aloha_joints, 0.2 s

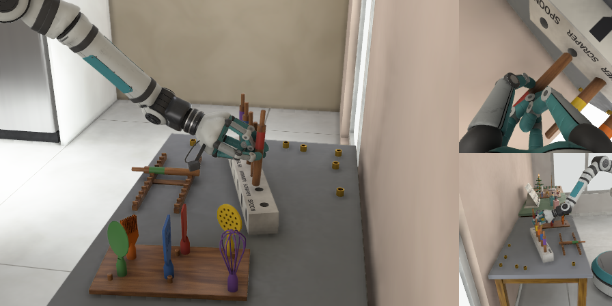R joints -36 63 74 -119 39 54, 812 372 150, 93 -1 -37, 4 100 7, 15, tips 0 -14 143, -20 7 92, 9 14 151, -8 14 150, 13 7 123. Torso joints 663. Base. Camera 1021 -783 669, -21 89 -41, 97 23 0
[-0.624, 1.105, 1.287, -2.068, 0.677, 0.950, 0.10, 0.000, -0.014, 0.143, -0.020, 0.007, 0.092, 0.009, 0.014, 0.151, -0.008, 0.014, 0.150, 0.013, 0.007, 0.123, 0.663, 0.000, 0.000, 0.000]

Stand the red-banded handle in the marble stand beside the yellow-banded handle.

[-0.621, 1.142, 1.282, -2.187, 0.728, 1.093, 0.00, 0.000, -0.006, 0.138, -0.020, 0.007, 0.093, 0.007, 0.006, 0.147, -0.005, 0.005, 0.147, 0.014, 0.008, 0.122, 0.663, 0.000, 0.000, 0.000]
